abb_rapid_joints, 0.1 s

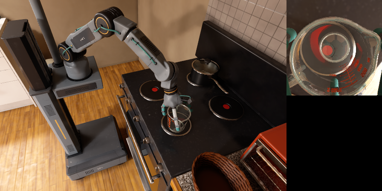R joints 54 49 74 -11 42 113, 466 -557 989, 20 -28 -94, -98 -7 -19, 138, tips 0 -77 147, 67 39 147, -66 38 146. Torso joints 577. Camera 113 -1005 1656, 26 67 -69, 93 -36 0
MoveAbsJ [53.9,49.3,74.4,-10.7,42.0,112.6], vmax, fine, tool0;
g_MoveTo 138.0;
Set_thumb [0.0,-77.0,146.6];
Set_index [67.1,38.9,147.0];
Set_middle [-66.3,38.1,146.3];
Set_torso [577.1];

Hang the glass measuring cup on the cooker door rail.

g_MoveTo 128.2;
Set_thumb [0.0,-72.1,146.6];
Set_index [63.1,36.6,146.5];
Set_middle [-59.8,34.3,146.4];
